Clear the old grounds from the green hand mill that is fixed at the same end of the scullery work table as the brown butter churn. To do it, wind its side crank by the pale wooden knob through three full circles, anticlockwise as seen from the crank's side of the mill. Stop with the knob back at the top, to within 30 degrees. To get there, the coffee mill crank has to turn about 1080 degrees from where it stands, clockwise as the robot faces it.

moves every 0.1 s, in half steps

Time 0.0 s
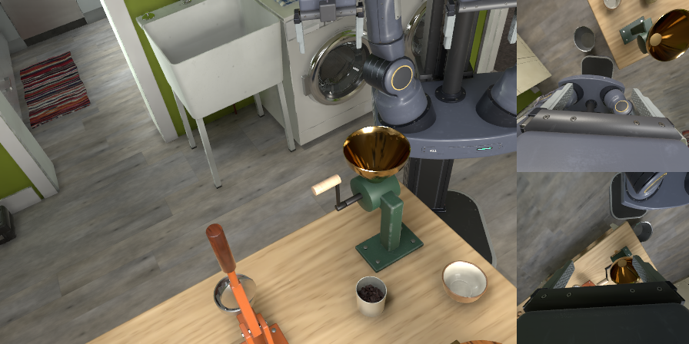C546 R516636466500600500600500492110e551608530 L589636452500600500400500508110e650609490

R501498502 L502498503
R498502497497494500500
R494508489491482502492 L501500502
R489514478487470502500
R483520468481458502486
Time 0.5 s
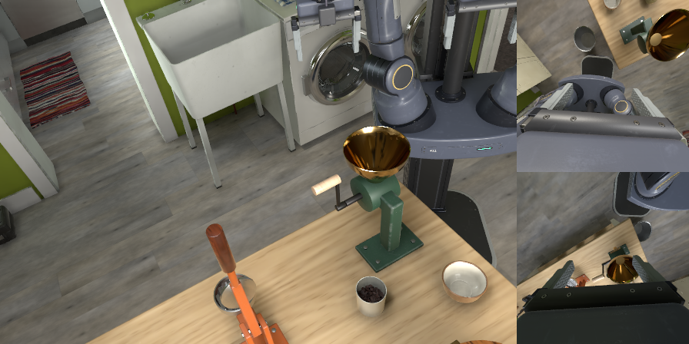C546 R514639463500600493600501509110e550608530 L589636452500600500400500508110e650609490

R479526461478452501500
R475530456477448502480
R474532452474446502500
R475530454474448502493
R477530455475448504500
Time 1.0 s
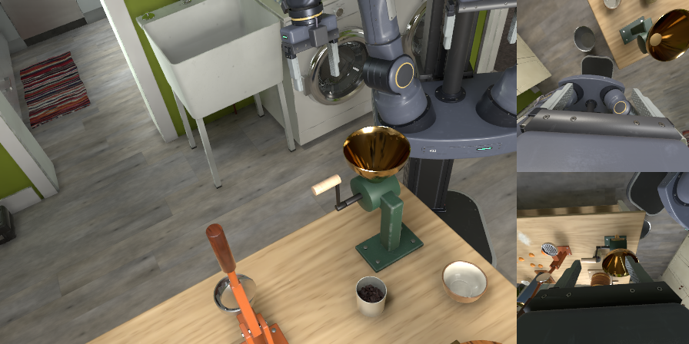C546 R507647450508596472584509554083e545609530 L589636452500600500400500508110e650609490

R478532454475448504494
R481532454477448502500
R481530454477446502494
R481532454474446502500
R482532456474448502493
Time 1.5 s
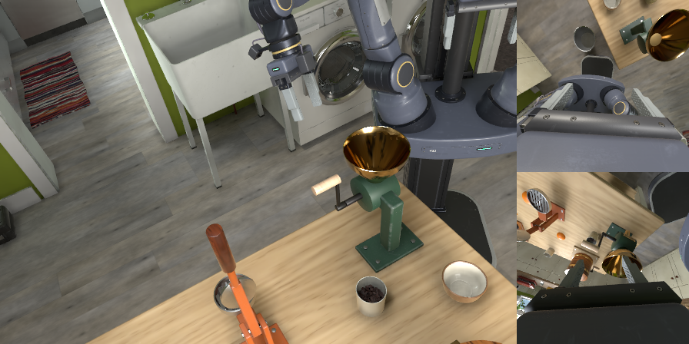C546 R501657437524588459548526584065e536610524 L589636452500600500400500508110e650609490

R486532458475448504500
R488534457475446504496
R487534460475446504500
R490536460474446502500
R493536460476448501500
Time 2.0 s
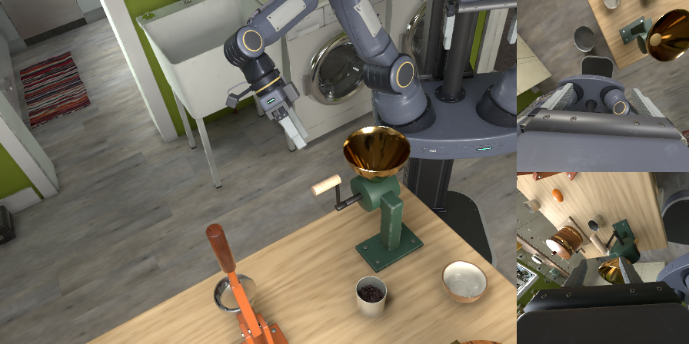C546 R497667425544578457503547588060e523615511 L589636452500600500400500508110e650609490

R496538461477448502500e440536453
R500540463475450504500
R505538466477456502500
R514538469481462502500
R522540473487470502500
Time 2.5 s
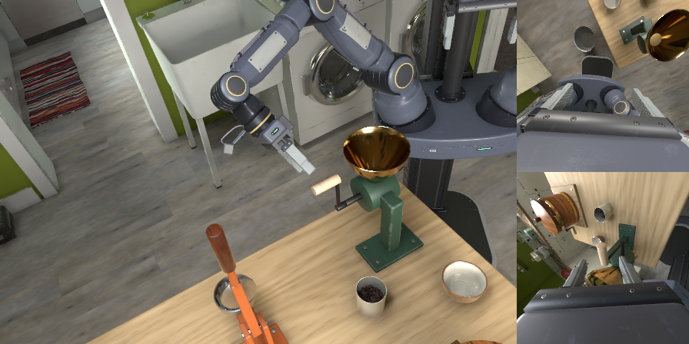C546 R498678415560571464467563571060e509625499 L589636452500600500400500508110e650609490

R529540478491482502500
R537542480
R537538483
R534532485
R526526488
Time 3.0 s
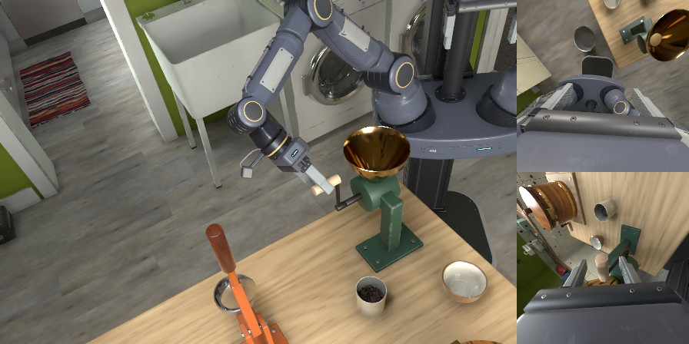C546 R506689409562571466463565567060e507627495 L589636452500600500400500508110e651609490

R518518494
R512508499
R506500501
hold
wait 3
R504496502
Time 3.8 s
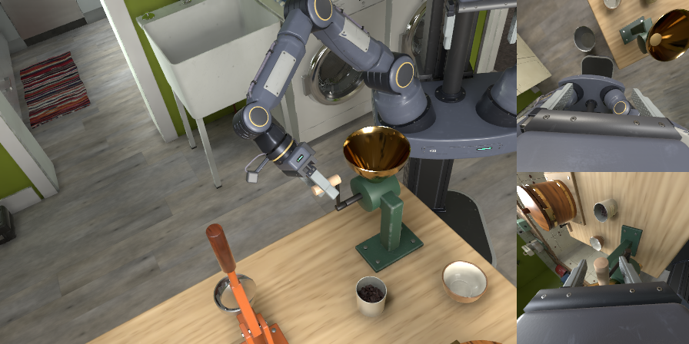C546 R508691408562571466463564567060e507627495 L589636452500600500400500508110e650609490

R505496504
hold
hold
R501498502500500500478
R498498501
R497496500
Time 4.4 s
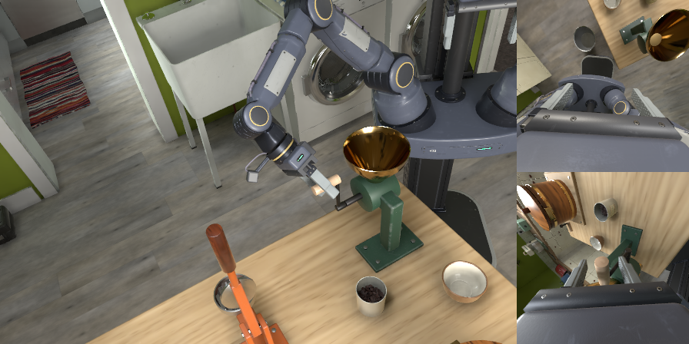C546 R508690408562571466463565567051e507627495 L589636452500600500400500508110e650609490

hold
hold
R504498502500502500482
hold
hold
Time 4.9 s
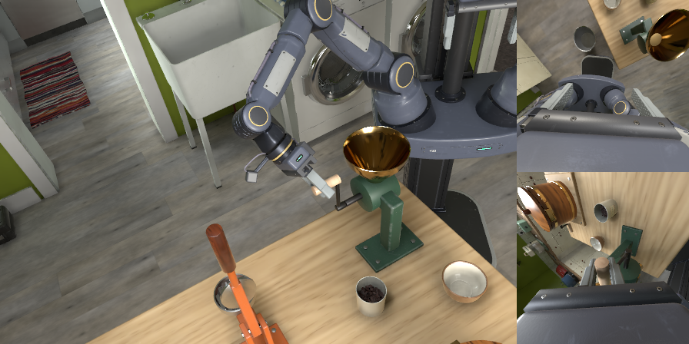C546 R508690408562571465464564567022e507627495 L589636452500600500400500508110e650609490

hold
R499498506
R491498522
R481500542
R471512562
R465526571e486502538
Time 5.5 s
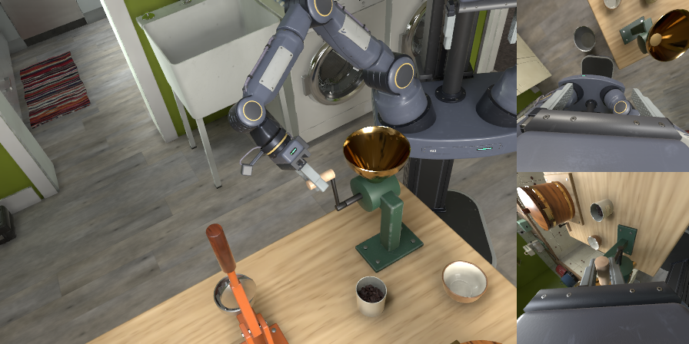C546 R504691415561570464464565567022e508626499 L589636452500600500400500508110e650609490

R465546571e461524551
R467564567e445540561
R477576550e441550551
R485588536e441558539
R495594516e446562518
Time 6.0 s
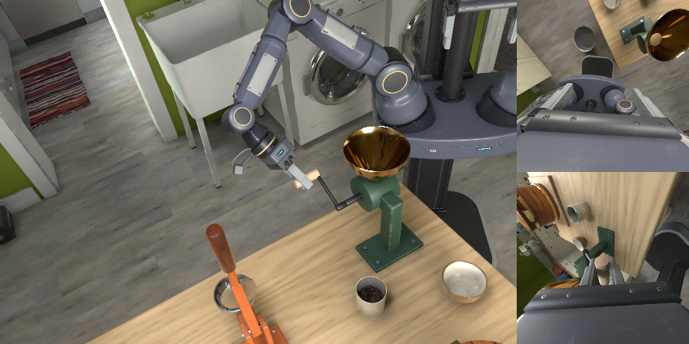C546 R496708429561570464464565567022e495636513 L589636452500600500400500508110e650609490

R504600499e450564500
R518596477e449574488
R527594460e447590482
R536580441e454594469
R545566427e468582447
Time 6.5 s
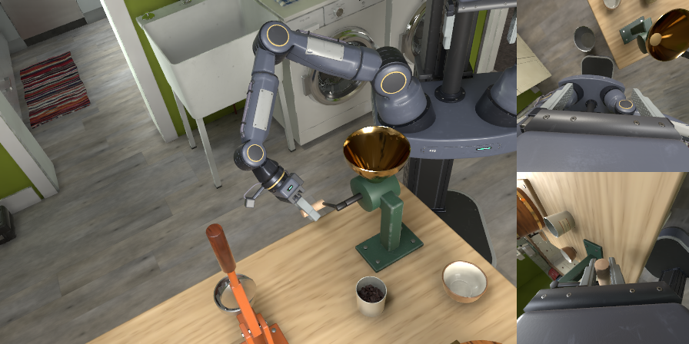C546 R499734423561571465464565567022e482657511 L589636452500600500400500508110e650609490

R551546415e485558429
R553524411
R555500407
R553478408
R549452416
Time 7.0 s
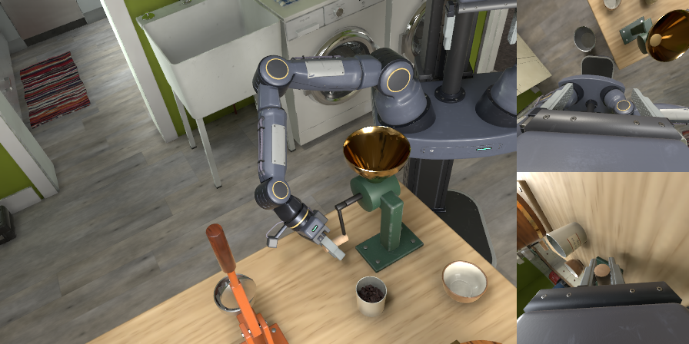C546 R512742399562571465464565567022e482668491 L589636452500600500400500508110e651609490

R541438432
R534422445
R526412458
R515402476
R506398495
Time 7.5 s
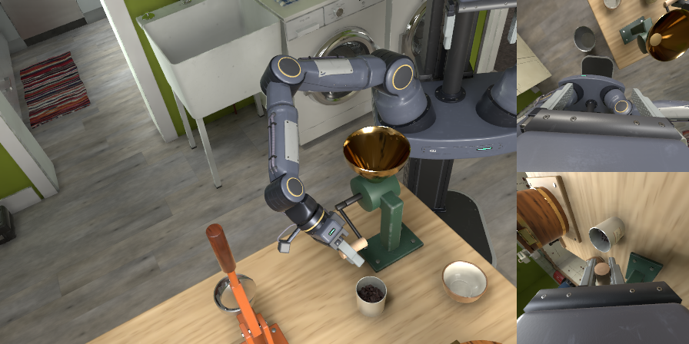C546 R520721385562570465464565567022e488660481 L589636452500600500400500508110e651609490

R493398518
R483402535
R472410556
R464422569
R458442581
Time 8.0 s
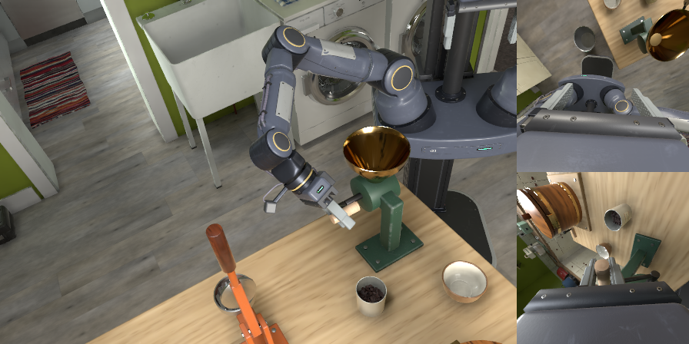C546 R515696394561570464464565567021e491646492 L589636452500600500400500508110e651609490

R454460589
R448480598
R449502598
R453526590
R457546582
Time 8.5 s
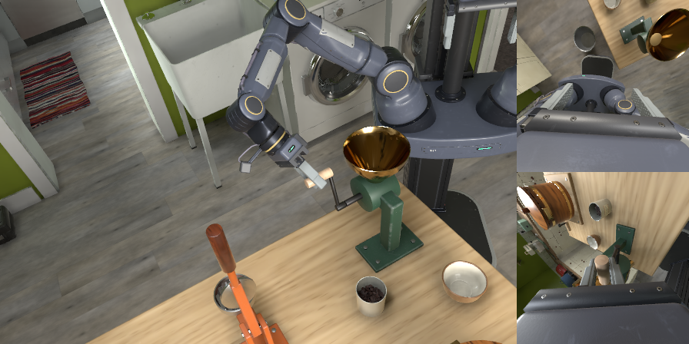C546 R503692417562570464464566566022e493638511 L589636453500600500400500508110e650609490

R463566570
R470582560
R480592540e473540520
R490598523e458566517
R503600500e452580506
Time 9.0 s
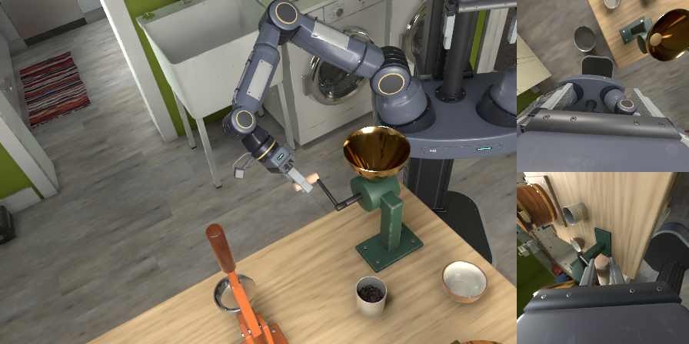C546 R496713430562570464464565567022e487647520 L589636452500600500400500508110e650609490

R513600480e459574485
R526594461
R534586442
R543570428
R549552419
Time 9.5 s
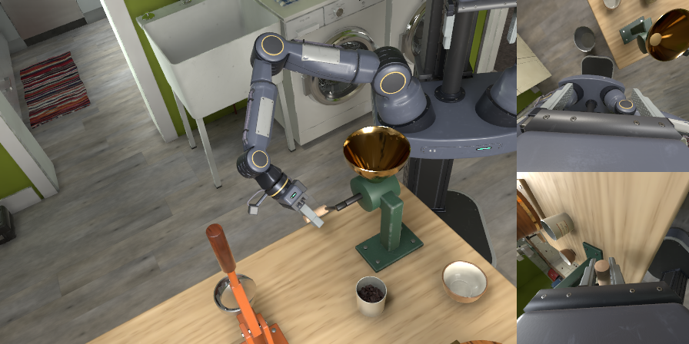C546 R501737420561571465464564567022e479664511 L589636452500600500400500508110e651609490

R538526437
R520502473
hold
R504490499
R505490496
